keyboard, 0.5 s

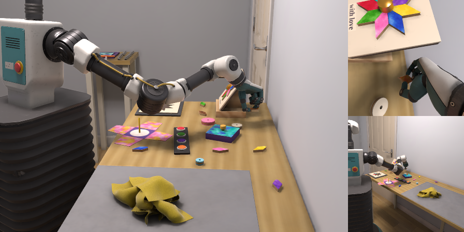R 303 521 1508, 21 95 -25, 75 0 66, 10, tips 18 29 107, 18 64 108, 7 44 66, -10 41 59, -21 41 53. Base. Camera 568, 0 33 94, 100 1 0

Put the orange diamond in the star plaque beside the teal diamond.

> a2 r1 x4 middle 0 0 1 little 0 0 1
